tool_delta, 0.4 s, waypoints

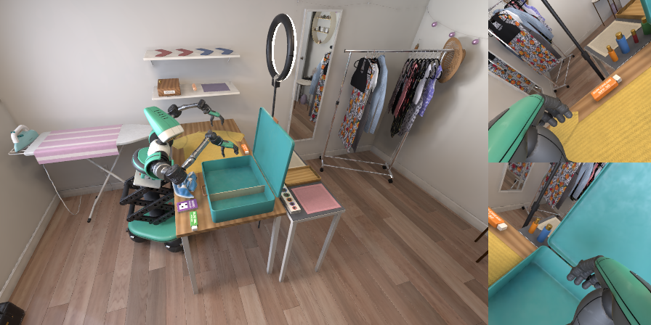R -86 888 1361, 13 99 7, 91 -15 39, 71, tips 15 3 124, 21 89 126, 4 90 125, -12 90 122, -28 95 106. L -217 877 1807, 7 100 5, -97 8 -23, 70, tips 15 -4 124, 21 -89 126, 4 -90 125, -12 -90 122, -28 -96 106. Base. Camera 1895, 1 58 82, 100 -2 0

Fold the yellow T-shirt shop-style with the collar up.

R549543523505500505468t500517500i500486500m500485500r500485500l501481503 L460458537500493504478t500488500i500509500m500509500r500510500l500512503 B500500500
